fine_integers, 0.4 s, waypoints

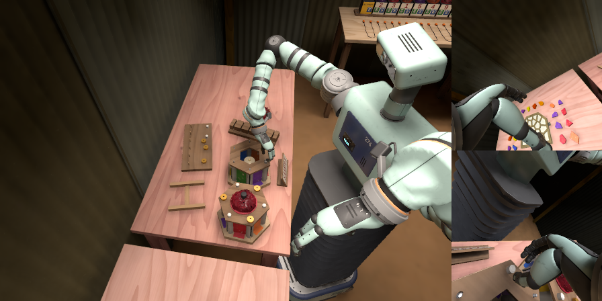R 287 -219 1056, 1 -1 -100, -23 97 -1, 26, tips 12 20 104, 20 59 105, 5 59 105. L 422 342 1529, 0 0 -100, -100 0 0, 81, tips 13 10 103, 18 -89 104, 3 -90 105. Base. Camera 613 498 1987, -13 -64 -76, -97 24 -3
28719,-21939,105584,-3688,31090,-213,2647,1220,1994,10410,1996,5900,10477,539,5902,10494,42159,34222,152891,-22210,22198,-26,8060,1272,1031,10332,1781,-8903,10426,346,-8953,10525,0,0,0

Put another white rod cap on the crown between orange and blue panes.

28820,-21542,105622,-3686,31092,-209,2679,1234,1966,10413,2009,5980,10480,536,5965,10497,42316,34779,152720,-22215,22212,18,8060,1272,1031,10332,1781,-8903,10426,346,-8953,10525,-808,-2223,0
